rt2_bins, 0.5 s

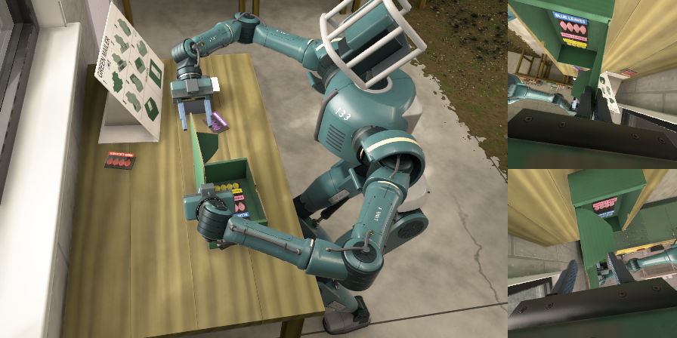R 490 -36 216, -3 84 -54, -100 -4 0, 56. L 496 184 189, 1 -85 -53, 100 1 0, 7. Base. Camera 556 978 1111, -15 -67 -73, -98 19 3

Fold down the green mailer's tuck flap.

0 116 123 142 81 116 123 114 111 127 125 129 87 128 242 128 128 128
